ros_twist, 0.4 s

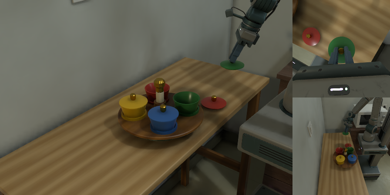R 365 -62 121, 30 22 -93, 58 -82 0, 17. Camera -190 932 574, 63 -61 -48, -71 -70 -5

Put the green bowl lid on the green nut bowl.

twist: {linear: {x: 0.016, y: 0.228, z: 0.052}, angular: {x: 0.00, y: 0.00, z: 0.35}}
gripper: {position: 0.000}
